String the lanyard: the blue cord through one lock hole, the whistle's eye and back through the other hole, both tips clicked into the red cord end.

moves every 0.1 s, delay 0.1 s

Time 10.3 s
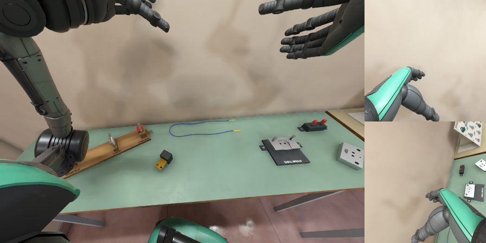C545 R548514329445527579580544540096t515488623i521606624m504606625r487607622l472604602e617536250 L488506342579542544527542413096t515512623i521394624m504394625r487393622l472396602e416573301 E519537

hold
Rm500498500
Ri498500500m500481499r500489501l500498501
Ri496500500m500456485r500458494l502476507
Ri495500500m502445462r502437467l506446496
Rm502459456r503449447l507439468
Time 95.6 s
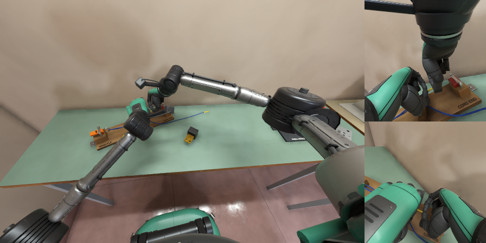C548 R470601355481596479448508585000t518537607i521550608m507545563r490543556l478542551e571554310 L464602352499587549546544423000t517460607i519448609m507457574r490460566l479461560e423598247 E489540

Rt501506497 Lt500503499i500499499
Lt500506500i499495499
Lt500506500i499491500
hold
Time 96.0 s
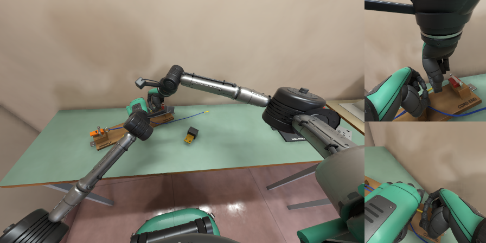C548 R470601355481596479448508585000t518537607i521550608m507545563r490543556l478542551e571554310 L464602352499587549546544423000t517463607i519445608m507457574r490460566l479461560e423598247 E489540

hold
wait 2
L500500500
L500501501
L500502501t500497500i500503500
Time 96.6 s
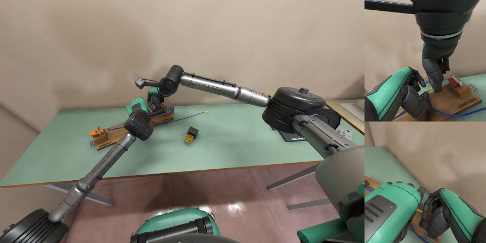C548 R470601355481596479448508585000t518537607i521550608m507545563r490543556l478542551e571554310 L464602353499587549546544423004t517467606i518439608m507457574r490460566l479461560e423598247 E489540

Lt500495500i500505500
Li500505500
Li501506500
Lt501503500i501506500
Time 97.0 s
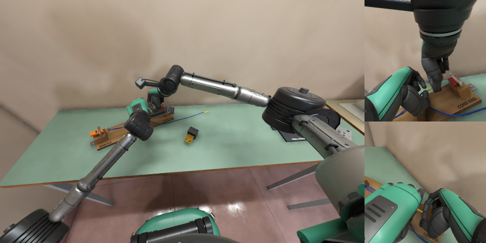C548 R470601355481596479448508585000t518537607i521550607m507545563r490543556l478542551e571554310 L464602353499587549546544423000t517463607i518443608m507457574r490460566l479461560e423599247 E489540

Ri499496498 Lt500502499i500502499
Lt501497498i501504497m500500498r500499498l500500498
Lt501494498i501504497m500500497r500500497
Lm500500497r500500497l501500497
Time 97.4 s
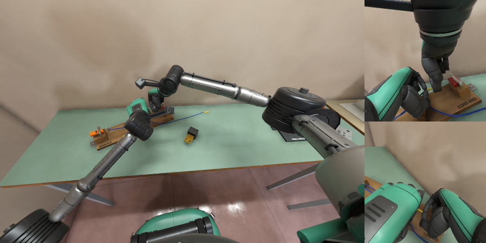C548 R470601355481596479448508585000t518537607i519550608m507545563r490543556l478542551e571554310 L464602353499587549546544423000t518464606i519448607m507457574r490460565l479461559e423599247 E489540

Lt500496499i500503499m500500497r500500497
Lt500499500i500501500m500500497r500500497l501499498
Ll500500498
Lt500501500i500498500m499500500r500500499l501500500
Lt500504500i499493500m500500502r500500502l500500502
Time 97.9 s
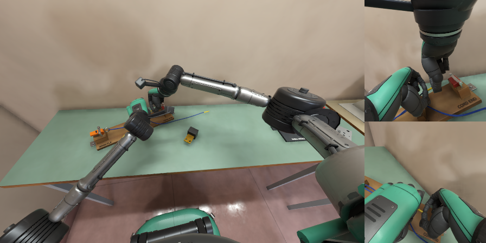C548 R470601355481596479448508585000t518537607i519550608m507545563r490543556l478542551e571554310 L464602353499587549546544423000t518461606i520449607m507457569r490460561l479460555e423599247 E489540

Lt500506501i499490501m500501504r500500504l500501503
Li499492501r500500504
Lt500503500m500500502r500500502l500500502
Lt500501500m500499502r500500502
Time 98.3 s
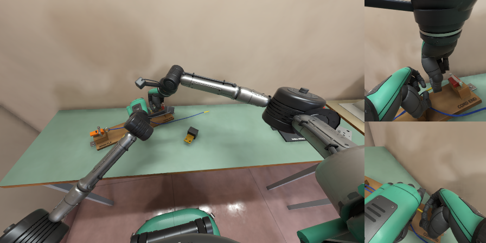C548 R470601355481596479448508585000t518537607i519550608m507545563r490543556l478542551e571554310 L464602353499587549546544423002t518466607i519440608m507457572r490460564l479461558e423599247 E489540

L500500501l500500501
L500501501t500497500i500503500
Lt500495500i500505500
L500501500i500505500
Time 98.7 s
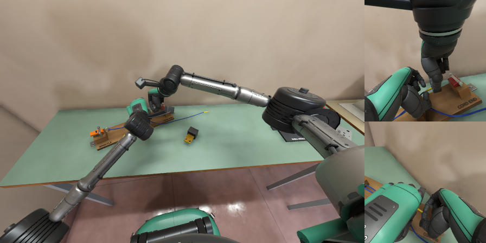C548 R470601355481596479448508585000t518537607i519550608m507545563r490543556l478542551e571554310 L464603353499587549546544423004t518467606i518439608m507457574r490460566l478461559e424599247 E489540

Li501505500
Li501505500
Rt501506496i501497498 Lt500499500i501505500
Lt500498500
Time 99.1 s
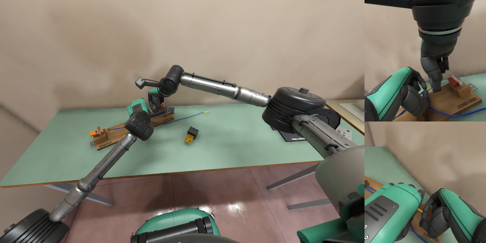C548 R470601355481596479448508585000t518537607i519550608m507545563r490543556l478542551e571554310 L464603353499587549546544423000t518462606i519446608m507456574r490460566l478461559e424599247 E489540

Lt500499499i500502499
Lt500497497i500503497m500500498r500499498l501499499
Lt501496496i501504496m500500497r500500497l501499497
Lt501494497i501505497m500500497r500500497
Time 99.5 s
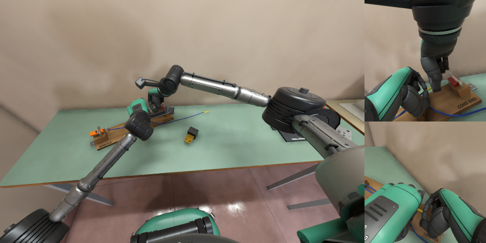C548 R470601355481596479448508585000t519537606i520551608m507545563r490543556l478542551e571554310 L464603353499587549546544423000t518463607i519447609m507456574r490460566l479461559e424599247 E489540

Lm500500497r500500497l501500498
Lm500500497r500500497l500500498
Lm500500497r500500497l500500498
hold
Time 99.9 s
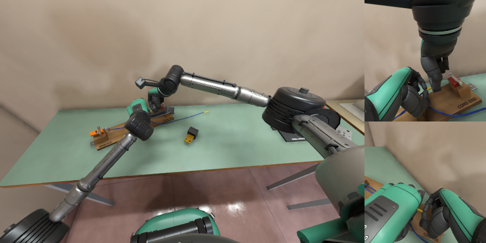C548 R470601355481596479448508585000t519537606i520551608m507545563r490543556l478542551e571554310 L464603353499587549546544423000t518463606i519447608m507456569r490460561l479460555e424599247 E489540

Rt500504498 Lm500500497r500500497l500499498
Rt500501499i500499499
Rt500499500i500501500
Rt500498500 Lm500500497r500499498l500499498
Rt500497500i500502500
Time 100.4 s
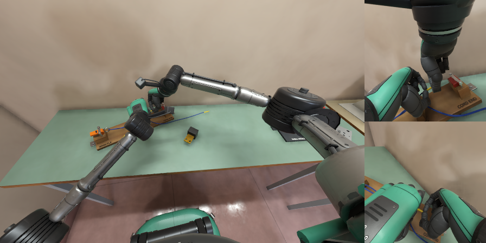C548 R470601355481596479448508585000t519537606i520551608m507545563r490543556l478542551e571554310 L464603353499587549546544423000t518463606i519447609m507456566r490460558l479459553e424599247 E489540

Rt500493500i499510500m500499505r500499502l501498502
Rt499496500m500498507r500498506l500499502 Lm500499499r499499499
Rt499499500i499507500m500499509r500499504l501498505
Ri499502500l500499504
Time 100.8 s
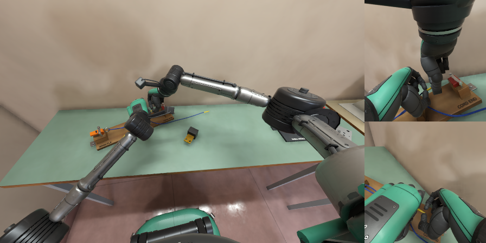C548 R470601355481596479448508585005t519532606i519559608m507543567r490542559l479541553e571554310 L464603353499587549546544423000t518463606i519447609m507456563r490459557l478458551e424599247 E489540

R504499502m499501504r500500502 Lr500498499
R508497504l500500502
R517492504r500500502 L501501503500500499500
R524488503499501500500m500500501r500500502l500500502 L502502506501499498500
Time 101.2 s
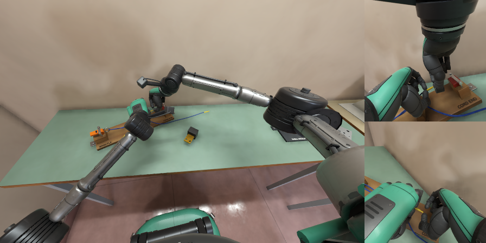C548 R472601356480596479449508585005t518533606i518561608m506544573r490541562l478540557e573554310 L464603353499587549546544423000t518463606i519447609m507455563r490457556l478458551e424599247 E489540

R528492501497505500500r500500502 L504502507
R528499498495510501500r500500502 L506503507
R527504497493513501500l501500501 L507504506
R527506497492514500500r500499501 L506504506
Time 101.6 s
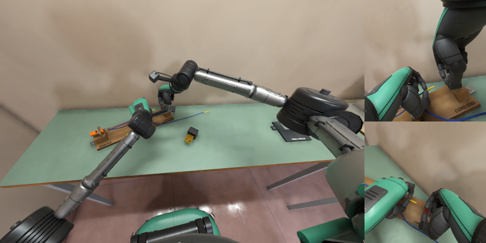C548 R483598356478595477455511589005t518533606i518561608m506543574r490541565l478540559e582553308 L466604356500587550547544423000t518463606i519447609m507455563r490457556l478458551e426599249 E489540

R526507496492513500500r500499501e517498493 L506503506
R525506496492513500500 L507503505
R520504497494511500500 L506503504
R514504498496508500500 L504502503
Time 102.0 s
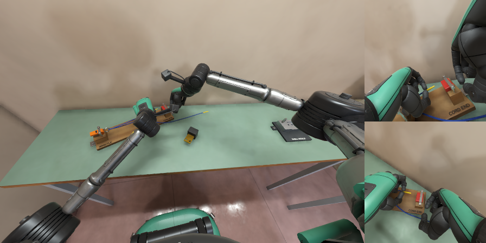C548 R493600355473592472471520594005t518533606i518561608m506543574r490540566l479540559e590553304 L468606358500587550547544423000t517463606i519447609m507455563r490457556l478458551e428599251 E489540

R507502499498504500500 L502501502
hold
hold
hold
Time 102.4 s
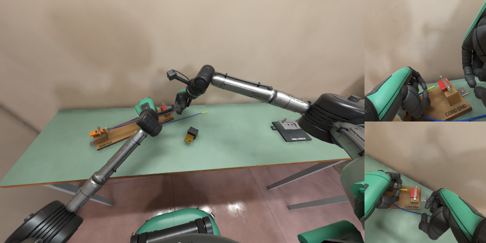C548 R498601354470591470481525595005t518533606i518561608m506543574r490540566l479540559e592553303 L469607360500587550547544423000t517463606i519447609m507455563r490457556l478458551e429599251 E489540

hold
hold
hold
L500500500499500501500
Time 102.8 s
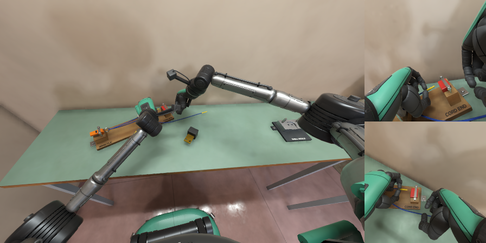C548 R498601354470591470481525595005t518533606i518561608m506543574r490540566l479540559e592553303 L469607360500587550547544423000t517463606i519447609m507455563r490457556l478458551e429599251 E489540

R502500501 L501499500498498503500
R503500502 L502499500496497506500
R504500502 L502499501495496507500
R504499502 L502499501496496507500
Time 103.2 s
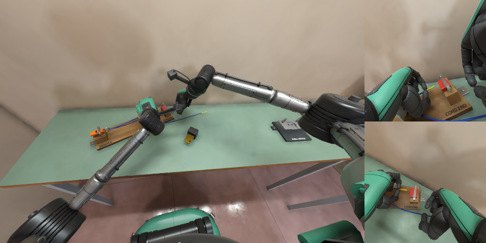C548 R498601355470591470480525595005t518533606i518561608m506543574r490540566l479540559e592553303 L470607360495588547547544423000t517463606i519447609m507455563r490457556l478458551e431598253 E489540

L502499500497497505500
L501499500499499502500
L500500500
hold
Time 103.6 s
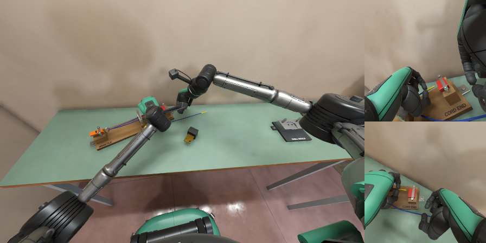C548 R499601355470591470480525595005t518533606i518561608m506543574r490540566l479540559e593553303 L470607360487589543547544423000t517463606i519447609m507455563r490457556l478458551e434597256 E489540

hold
L503500501499498501500
L506500502499497502500
L507499503
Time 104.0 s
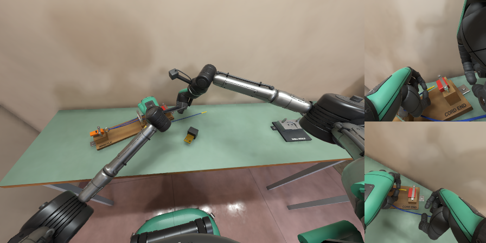C548 R499601355470591470480525595005t518533606i518561608m506543574r490540566l479540559e593553303 L470607360486590542548543423000t517463606i519447609m507455563r490457556l478458551e435597257 E489540

L504499503
L502499501
Le499498503
hold
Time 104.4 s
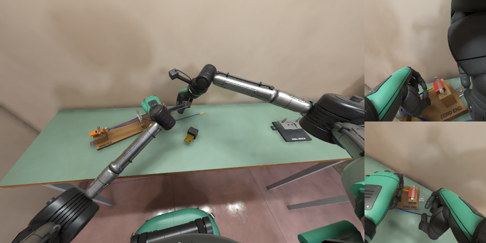C548 R499601355470591470480525595005t518533606i518561608m506543574r490540566l479540559e593553303 L472607361484590542548544424000t517463606i519447609m507455563r490457556l478458551e438596258 E489540

hold
hold
L500500499t501495498i501506496
L497500497
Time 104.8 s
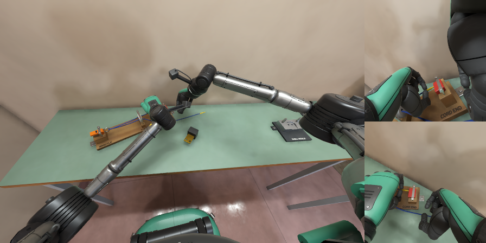C548 R499601355470591470480525595005t518533606i518561608m506543574r490540566l479540559e593553303 L472607361484590542548544424000t517463606i519447609m507455563r490457556l478458551e437596259 E489540

L494500496
L494499497
Lt500495497
hold
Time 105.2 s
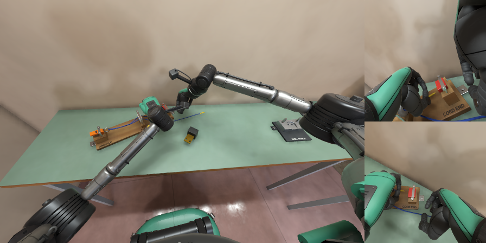C548 R499601355470591470480525595005t518533606i518561608m506543574r490540566l479540559e593553303 L470607360484590542548544424000t518461606i519450607m507455563r490457556l478458551e435597258 E489540

Lt500496498
hold
L500499499499500500500
L498496498497501498500t500499499i500500499m500500502r500501502l500500501
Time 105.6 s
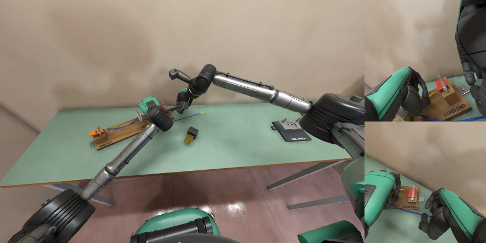C548 R499601355470591470480525595005t518533606i518561608m506543574r490540566l479540559e593553303 L470607360484590542548544424000t518461606i519450607m507455563r490457556l478458551e435597258 E489540

L495493497493504495500t500503500i499494501m500501504r500502506l501502505e488493505
L489494498487508491500t500506501i499490501m500501509r500501506e478488508
L484497499482511488500t500506501i499491501m500501506r500502508l501502506e479488507
L482501500479512486500r500501505l500501504
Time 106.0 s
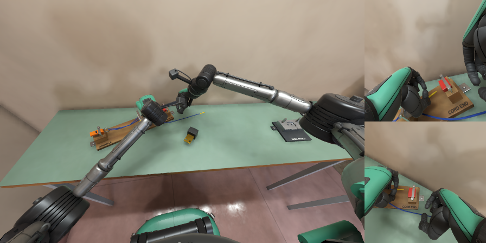C548 R499601355470591470480525595005t518533606i518561608m506543574r490540566l479540559e593553303 L469605359490593535547535419000t517462606i519446607m507456566r490459560l479460554e430594259 E489540

L484503501480512486500m499500504r500501503
L490511500488508491500r500500501
L496517499m500500502
L499513499m500500501
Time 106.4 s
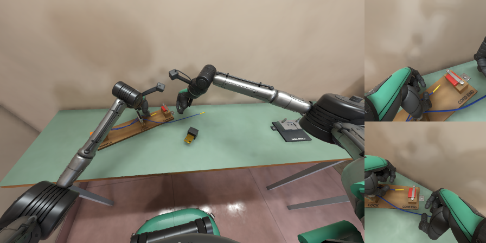C548 R499602355470591470480525595005t518533606i518561608m506543574r490540566l479540559e593553303 L463607358513599508537503407004t517467607i518439608m506457573r490460565l479461559e426591261 E489540

Ll500500502
R500501500499500500500 L501508499
Ll500500503
Lr500500501
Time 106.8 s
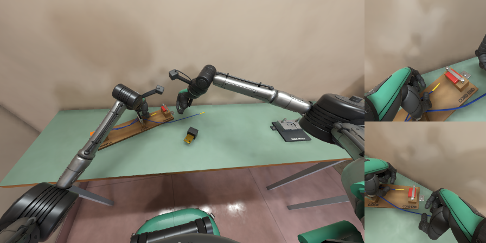C548 R499602355470590470480525595005t518533606i518561608m506543574r490540566l479540559e593553303 L462609358513599507535502406005t517468607i518439608m506457574r490460566l479461557e426591261 E489540

Ll500500504
hold
R499499502 Ll500500504
Lr499499501l500500504
Ll500500504
Ll500500505
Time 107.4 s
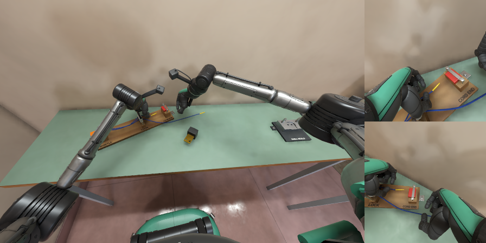C548 R499601356470590470480525595005t518533606i518561608m506543574r490540566l479540559e592553303 L462609358512599507535502406005t517468607i518439608m506457574r490460567l479461558e426591261 E489540

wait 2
L502502501500500499500t500502500i499498500r500500499l500499504
L503496502499502500500
L503496503500509499500
L503498503500515498500i500499500
